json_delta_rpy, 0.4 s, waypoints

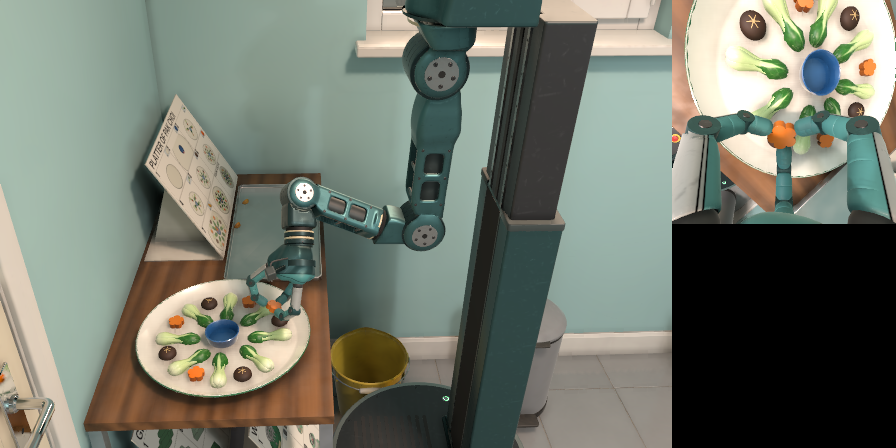R 390 103 66, 40 11 -91, 46 -88 9, 28, tips 0 -23 136, 19 11 136, -19 11 136. Base. Camera 300 1148 935, -3 -84 -54, -100 3 1

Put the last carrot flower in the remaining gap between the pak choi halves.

{"arm": {"position": {"x": -8.7, "y": 57.3, "z": -24.1}, "rotation": {"roll": -3.8, "pitch": 20.5, "yaw": -19.5}, "grip": 0.16, "thumb": {"thumb_x": 0.0, "thumb_y": 1.0, "thumb_z": -1.0}, "index": {"index_x": -0.6, "index_y": -2.1, "index_z": -1.1}, "middle": {"middle_x": 1.0, "middle_y": -2.0, "middle_z": -0.1}}}
